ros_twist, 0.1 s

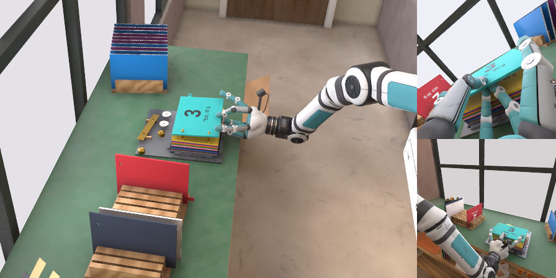R 633 -466 87, 99 9 6, 7 -5 -100, 1, tips 0 -8 146, 89 -29 145, 6 7 147, -6 7 147, -89 -29 145. Base. Camera 462 920 1076, 11 -78 -61, -98 -19 6

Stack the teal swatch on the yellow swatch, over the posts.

twist: {linear: {x: -0.005, y: 0.001, z: 0.000}, angular: {x: 0.02, y: 0.03, z: 0.00}}
gripper: {position: 0.000}
thumb: {thumb_x: 0.000, thumb_y: -0.100, thumb_z: 0.099}
index: {index_x: 0.000, index_y: 0.000, index_z: 0.000}
middle: {middle_x: 0.064, middle_y: 0.081, middle_z: 0.086}
ring: {ring_x: -0.070, ring_y: 0.080, ring_z: 0.080}
little: {little_x: 0.000, little_y: 0.000, little_z: 0.000}
cmd_vel: {linear: {x: 0.000, y: 0.000}, angular: {z: 0.00}}
